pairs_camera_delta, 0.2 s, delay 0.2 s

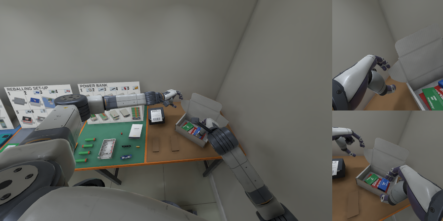R 176 103 580, -25 43 86, 55 -67 50, 49, tips 15 16 124, 24 81 126, 6 80 125, -10 40 66, -22 39 59. L 78 -57 743, 51 45 73, -55 83 -12, 54, tips 15 -12 124, 24 -82 126, 6 -82 125, -10 -41 66, -21 -39 60. Base. Camera 692, 0 -69 -72

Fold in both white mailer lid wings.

R: position x=+96 y=-23 z=+6 rotation rx=+7.8 ry=+2.6 rz=-3.8 grip=+5 thumb thumb_x=+0 thumb_y=-4 thumb_z=+0 index index_x=+0 index_y=+1 index_z=+0 middle middle_x=+0 middle_y=+2 middle_z=+0 ring ring_x=+0 ring_y=+0 ring_z=+1 little little_x=+0 little_y=+0 little_z=+1 | L: position x=-12 y=-30 z=+35 rotation rx=+2.2 ry=+5.9 rz=-3.9 grip=+1 thumb thumb_x=+0 thumb_y=+0 thumb_z=+0 index index_x=+0 index_y=+0 index_z=+0 middle middle_x=+0 middle_y=+0 middle_z=+0 ring ring_x=+0 ring_y=+0 ring_z=+0 little little_x=+0 little_y=+0 little_z=+0
